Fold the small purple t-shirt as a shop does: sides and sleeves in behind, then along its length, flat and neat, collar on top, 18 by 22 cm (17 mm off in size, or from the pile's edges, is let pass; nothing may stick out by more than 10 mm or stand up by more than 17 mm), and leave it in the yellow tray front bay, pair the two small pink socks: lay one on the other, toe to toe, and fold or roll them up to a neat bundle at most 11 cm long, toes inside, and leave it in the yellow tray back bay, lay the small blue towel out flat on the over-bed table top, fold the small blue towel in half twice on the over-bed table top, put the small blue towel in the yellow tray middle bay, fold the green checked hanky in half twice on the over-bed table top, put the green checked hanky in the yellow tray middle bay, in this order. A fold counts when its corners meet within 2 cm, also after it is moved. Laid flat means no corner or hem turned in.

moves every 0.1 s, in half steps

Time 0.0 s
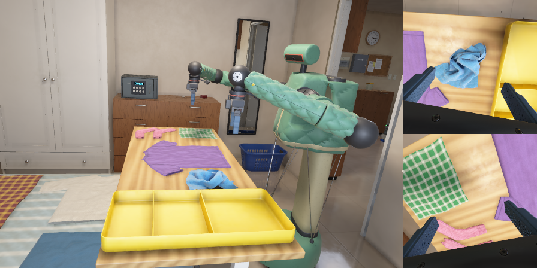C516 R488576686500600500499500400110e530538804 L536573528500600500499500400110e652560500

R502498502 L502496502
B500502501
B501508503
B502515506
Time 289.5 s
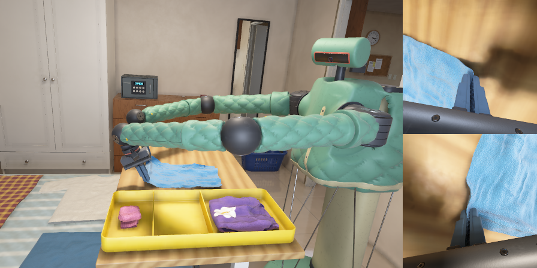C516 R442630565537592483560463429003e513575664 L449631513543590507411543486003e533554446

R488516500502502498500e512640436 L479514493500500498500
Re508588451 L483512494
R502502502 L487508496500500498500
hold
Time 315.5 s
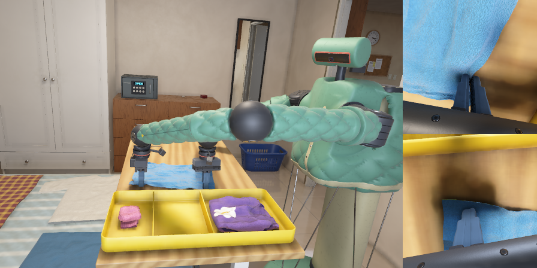C516 R510636514502599487405498468000e513597646 L443637513500600500515500401005e537541437

L502496500500500500511
L504494500
L504490498
L503486496
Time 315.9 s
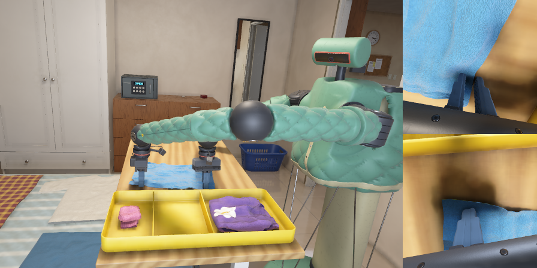C516 R510636514502599487405498468000e513597646 L443636513500600500515500401016e538541436

L503484492
L502486488
L502492486
L502500488
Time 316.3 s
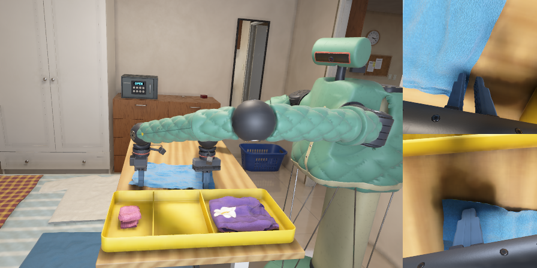C516 R510636514502599487405498468000e513597646 L444634510500600500515500401016e539540434

L501504490
L501506494
L503508496
L504506498498498500500
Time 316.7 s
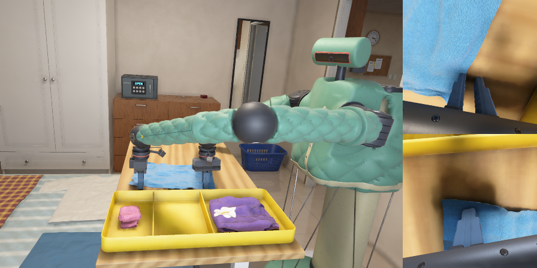C516 R510636514502599487405498468000e513597646 L444636508500600500515500401016e539541433

L502504500
L500500502500500500500
hold
L500490500
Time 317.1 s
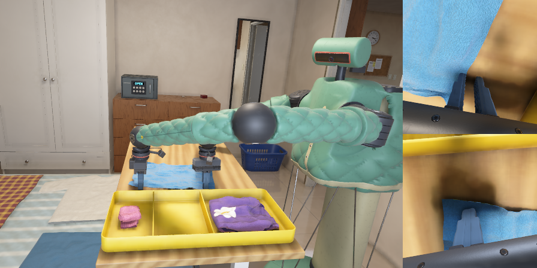C516 R510636514502599487405498468000e513597646 L444637508500600500516500401016e539541434

L498480502
L495466507e489496522
L494458513e487492526
L490454515e485496528
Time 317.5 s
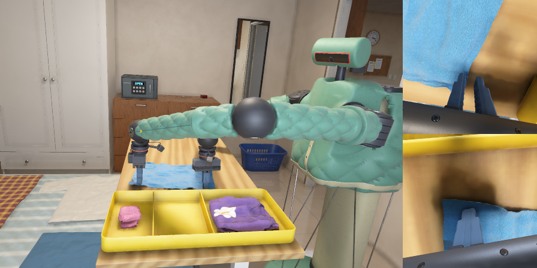C516 R510636514502599487405498468000e513597646 L442630510500600500516500401016e539538435

L488458516e485502528
L491468511e485506526
L497482504e488510520
L500490500e490514515
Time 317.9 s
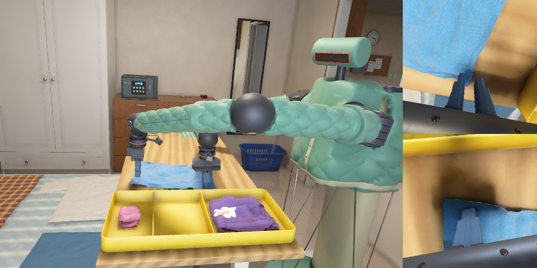C516 R510636514502599487405498468000e513597646 L440625512500600500516500401016e538536437

Le490514515
hold
hold
R502494502 L504494501500502500529
R502490502 L506490501500506500500
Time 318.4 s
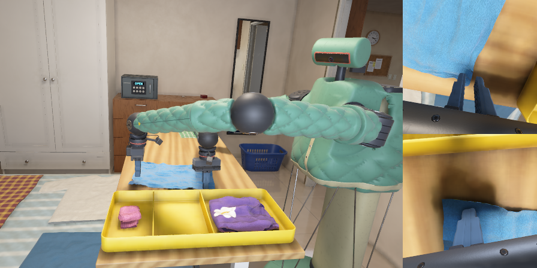C516 R510636514502599487405498468000e513597646 L440624512500600500515500401016e538535437

R502482502 L512482500500512500500
R502474502 L518476500500518500500
R503466508 L526474499500526500500
R506462515 L532474500500532500500
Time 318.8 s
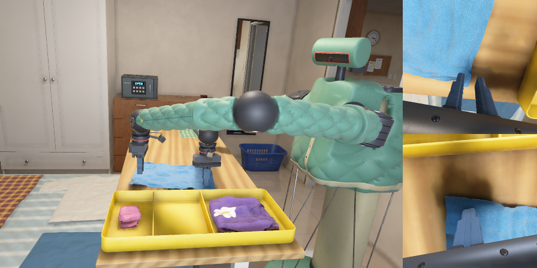C516 R510631515502599487405498468000e512594647 L443621512500600500502500400030e540533434

R507464523500502500500 L536478499500532500500e505502489
R506468530502504500500 L538488499500532500500e505504489
R504472534502506500500 L542494499500532500500e506504487
R506476535502508500500 L544496498500532500500
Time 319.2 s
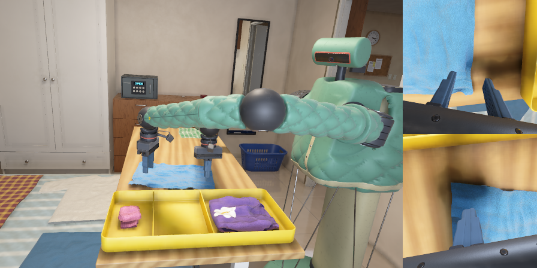C516 R511625521502599487404498471000e512591652 L452618511500600500477500403045e543531429

R507480537504506500500 L546494496500532500500
R507484539504506500500 L550494496500534500500
R507490539504506500500 L550494496500532500500
R505494544504508500500 L554494495500532500500
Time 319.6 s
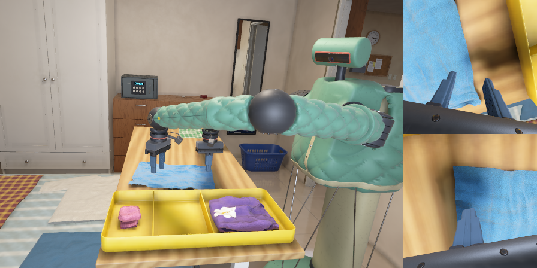C516 R512622529501599490403499476000e514589659 L462617510499600500454500411045e548531422

R507494543504508500500 L554496495500532498500e514504480
R507496543504506500500 L556496497500534498500e512504482
R507496541504506500500 L558496497500532500500e514506480
R507496541504508501500 L558498497500532500500e514508480
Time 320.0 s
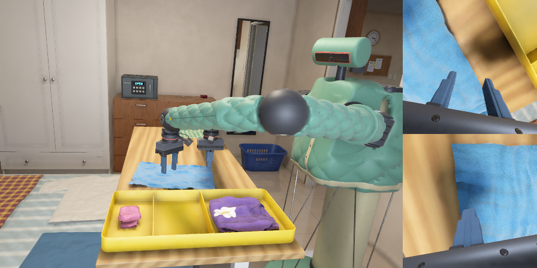C516 R513621539501600492402500481000e516588666 L473617509499600500433500425045e553529416

R505496542504508501500 L558498499500532500500e514510480
R505496544504506500500 L559496501500532500500e512510482
R507496541504506500500 L559496503500532498500e512504484
R505498544504506500500 L561498504500534498500
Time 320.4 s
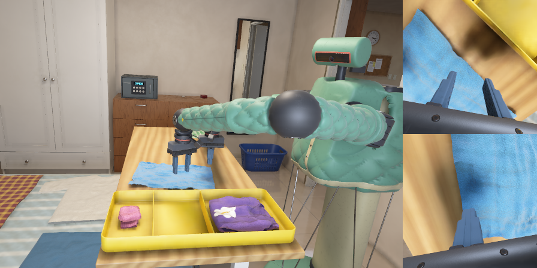C516 R514621548500600495401500486000e519586674 L486617509500600500417500444045e558529410

R505498544504506500500 L563500506500534500500
R505496542504506501500 L563502506500532500500
R507498539504508501500 L565506508500532500500
R505500542504508500500 L569512507500532500500e509508489
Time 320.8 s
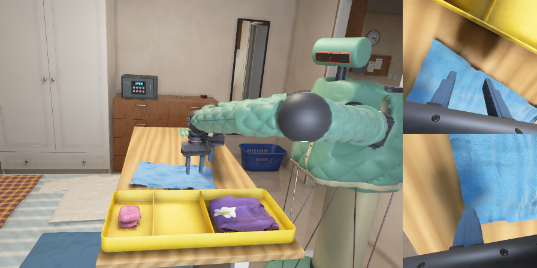C516 R515621557500600498400500491000e523585682 L499618511499600500406500466045e562530405

R505502542502506500500 L572516509500532498500
R505506540502506500500 L570514511500532498500
R504508534502504500500 L560514509500526500500
R503506526 L547512506500520500500
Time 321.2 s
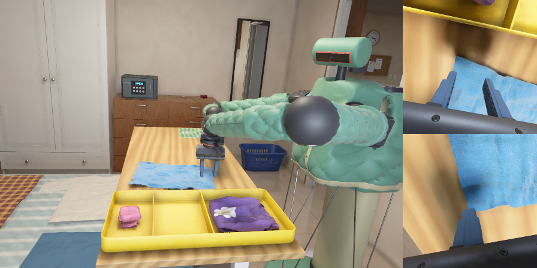C516 R516622566500600499400500495000e528585690 L514622513500600500401500489045e564531402

R504502516502502500500 L535508504500514500500e500506498
R503500510 L521502503500510500500
L510500501
R502498502
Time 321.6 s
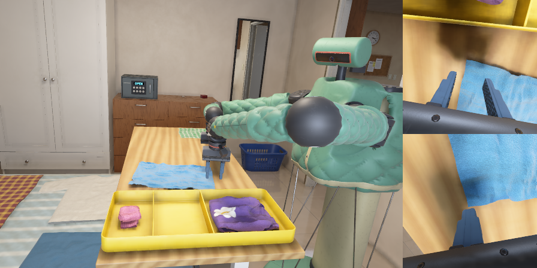C516 R516623568500600500400500496000e529585692 L518623513500600500400500497045e565531402

R502498500
L502496500
hold
L494496501
L484496500
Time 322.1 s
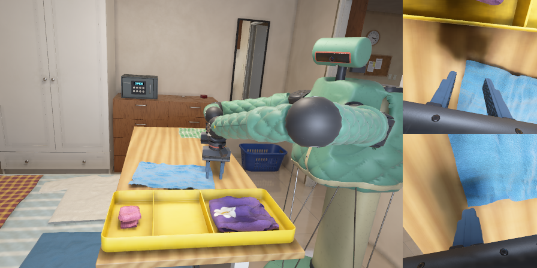C516 R516623568500600500400500496000e529585692 L518623513500600500400500497045e565531402

L468496500
L450496500
L430496501e473506526
L418496502e468506532
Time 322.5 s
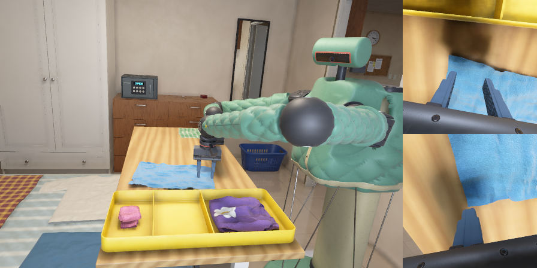C516 R516623568500600500400500496000e529585692 L507623513500600500400500497045e561532405

L410494503e463510539
L410496505e461514541
L410496505e459514545
L410496505e460514547
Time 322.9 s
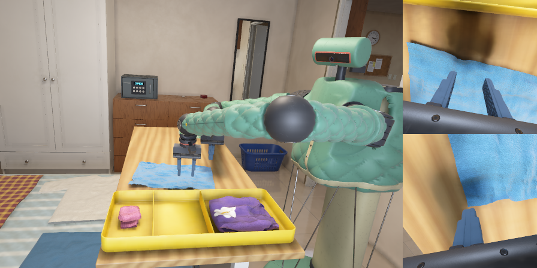C516 R516623568500600500400500496000e529585692 L486623515500600500400500497045e554533413

L412498507
L413500511
L411506513e453526560
L413512515e454526564
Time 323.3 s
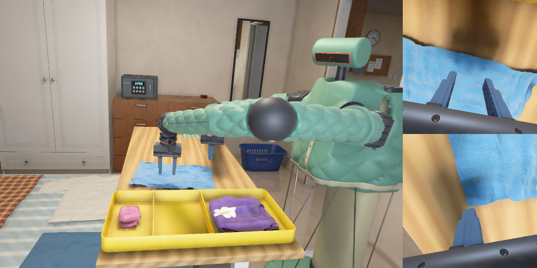C516 R516623568500600500400500496000e529585692 L467623517500600500400500497045e546536423

L413520515e454536566
L419526510e456542566
L432528503e465538557
L451528496
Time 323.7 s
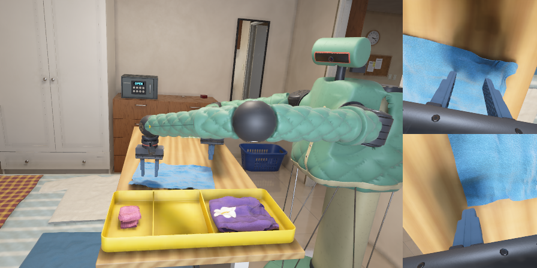C516 R516623568500600500400500496000e529585692 L449629519501600500400501497045e539541435

L471522494
L485512496
hold
hold
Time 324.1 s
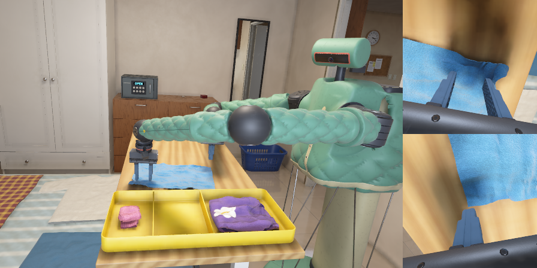C516 R516623568500600500400500496000e529585692 L444633519500600500400500497045e537544437

hold
L494500497
L487504496
L485506496
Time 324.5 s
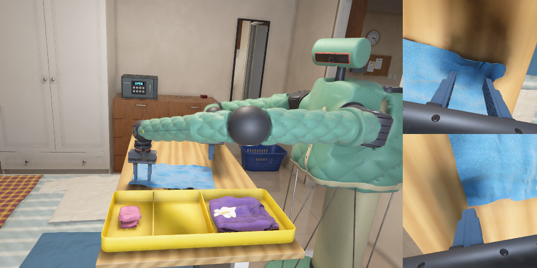C516 R516623568500600500400500496000e529585692 L443634518500600500400500497045e536545438

L488504498
L488504498
L490504497
L494506497
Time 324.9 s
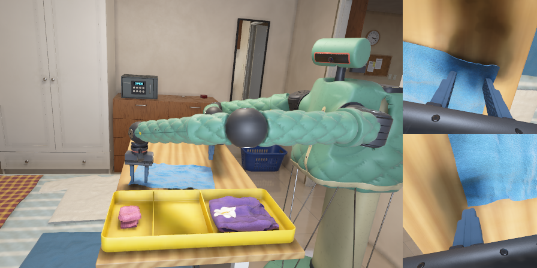C516 R516623568500600500400500496000e529585692 L440635518500600500400500497045e535547440

L498506496
L500504498
L502502498
hold
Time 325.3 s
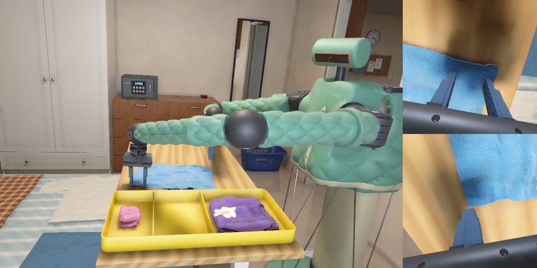C516 R516623568500600500400500496000e529585692 L439637518500600500400500497045e535548441

hold
L504492500
L504484500
L506468499e495494511
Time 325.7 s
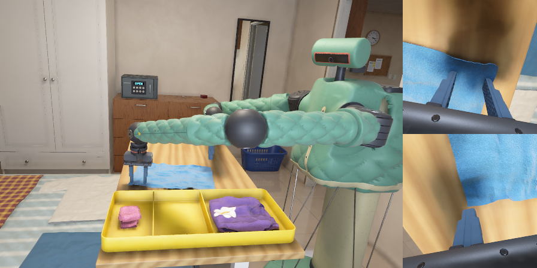C516 R516623568500600500400500496000e529585692 L439635518500600500400500497045e535547440

L512456500e497482508
L518450502
L524456501
L520466501
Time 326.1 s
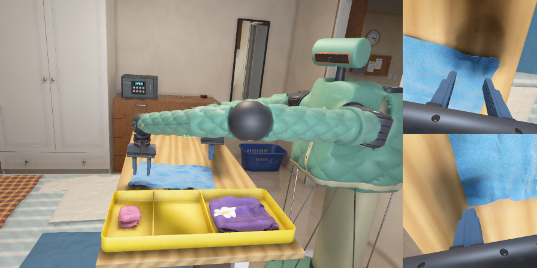C516 R516623568500600500400500496000e529585692 L443626518499600500400499497045e537541438

L514482500
L508492499
hold
hold
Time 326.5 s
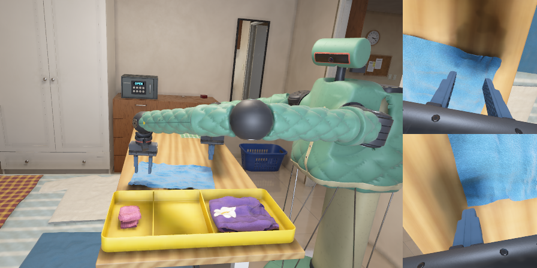C516 R516623568500600500400500496000e529585692 L444625519500600500400500497045e538540437

R502498498500500502540 L510496499
R502498498500500502540 L520494498
R500500498500500500540 L538490495
R498500496500500500540 L554488493e511496478
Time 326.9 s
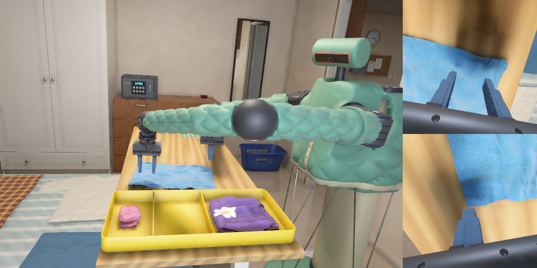C516 R516624568500600500400500496000e529585692 L449624518500600500400500497045e539539434

R496502497500500500540 L571486491e520488467
R496506497500500500540 L585486489e525492459
R496508497500500500520 L593490488e529494456
R495506495 L592492491e527496460
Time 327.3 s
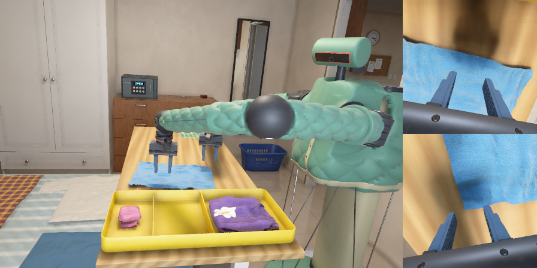C516 R514625568500600500400500496045e529586691 L467622516499600500400499497045e546534423

R496510497 L596496490e527502460
R496508497 L594496490e528500462
R498510498 L594502492e526500467
R500510498 L596504492e526506467
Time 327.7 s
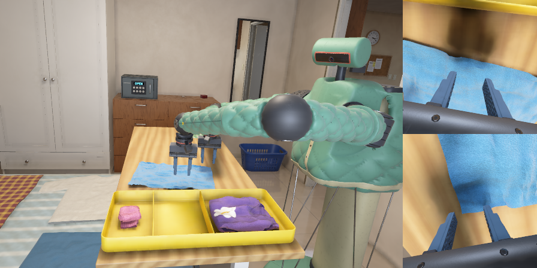C516 R513628567500600500400500496045e529587691 L487622515499600500400499497045e554532414

R500508498 L592506493e524508469
R500510498 L592510493e523508473
R502510498 L592516495e521512475
R502510498 L588520495e519514477
